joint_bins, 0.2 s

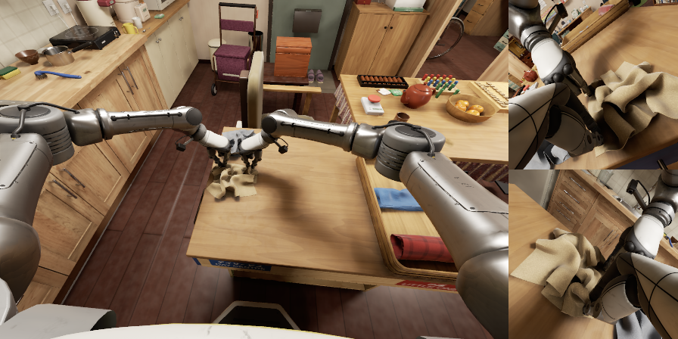R joints 69 25 -77 74 101 -47 -44, 656 57 17, 0 3 -100, -7 100 3, 0, tips 17 42 135, 18 56 136, 7 48 68, -11 47 60. L joints 66 50 -81 85 114 -42 -56, 660 168 18, 1 -2 -100, -9 100 -3, 0, tips 17 -41 134, 18 -56 136, 7 -48 68, -11 -47 60. Torso joints 745. Base. Camera 132 6 638, 63 4 -78, 7 -100 0

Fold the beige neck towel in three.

128 127 128 127 128 128 127 0 128 128 127 128 128 128 128 128 128 128 128 128 128 128 128 128 128 128 128 0 128 128 128 128 128 128 128 128 128 128 128 128 128 128 128 128
